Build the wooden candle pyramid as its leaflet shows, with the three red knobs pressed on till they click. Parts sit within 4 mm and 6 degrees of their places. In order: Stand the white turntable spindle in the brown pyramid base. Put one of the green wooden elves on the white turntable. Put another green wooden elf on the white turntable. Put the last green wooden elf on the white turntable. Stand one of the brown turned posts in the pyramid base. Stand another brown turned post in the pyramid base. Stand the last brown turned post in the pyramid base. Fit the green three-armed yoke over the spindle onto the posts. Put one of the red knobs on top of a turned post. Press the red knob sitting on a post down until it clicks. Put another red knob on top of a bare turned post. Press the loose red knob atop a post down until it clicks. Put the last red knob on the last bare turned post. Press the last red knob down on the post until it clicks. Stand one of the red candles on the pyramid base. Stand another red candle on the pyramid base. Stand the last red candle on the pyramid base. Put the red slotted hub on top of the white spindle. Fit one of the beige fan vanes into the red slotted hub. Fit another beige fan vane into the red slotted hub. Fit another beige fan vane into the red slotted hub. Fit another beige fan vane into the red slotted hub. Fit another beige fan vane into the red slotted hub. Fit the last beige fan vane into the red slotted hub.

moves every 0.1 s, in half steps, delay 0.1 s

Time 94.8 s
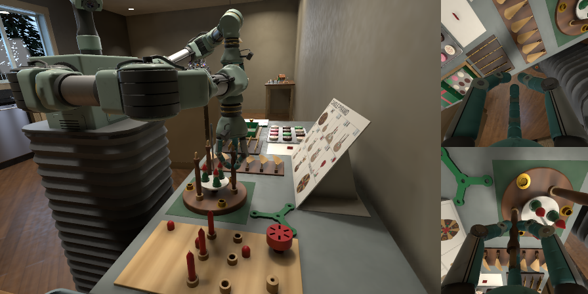C518 R507568410501600499429501570010t500487646i510506646m489507646e468507352 L513518495500600500474500403014t500515647i513492647m487492647e480473556

R496510498m523485483
hold
hold
R498500498
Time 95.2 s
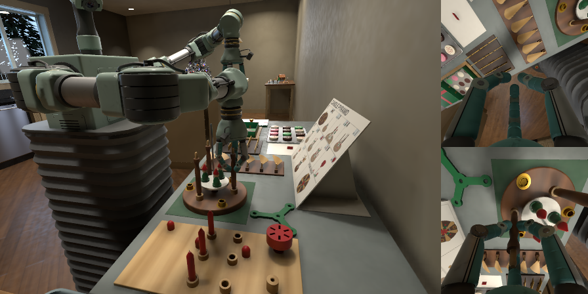C518 R506569410501600499429501570010t500487646i510506646m489507646e468507352 L513518495500600500474500404014t500515647i513492647m487492647e480473556

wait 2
Rt500510495i487492492m512492493
R498498498t500499500i499500500m501500500
Rt500498500i501501500m499501500
R496496498t500498500i502501500m498501500
R496496500t500497500i503502500m497502500
